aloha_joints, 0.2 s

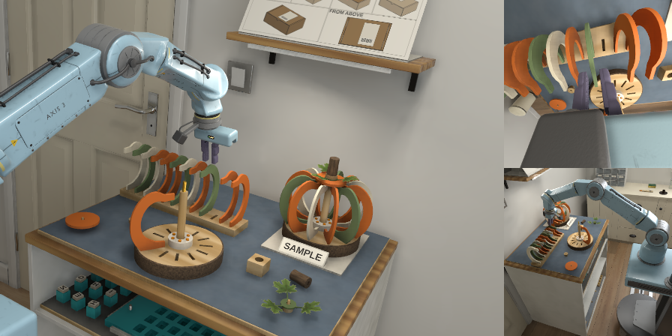R joints 5 55 4 57 -22 69 -21, 761 -38 192, 17 0 -99, 1 -100 0, 16. Torso joints 591. Base. Camera -264 -664 610, 85 41 -34, 47 -87 12
[0.086, 0.959, 0.070, 0.991, -0.389, 1.199, -0.366, 0.22, 0.591, 0.000, 0.000, 0.000]

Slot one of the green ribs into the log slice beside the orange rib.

[0.087, 0.963, 0.071, 0.995, -0.386, 1.189, -0.363, 0.22, 0.591, 0.000, 0.000, 0.000]
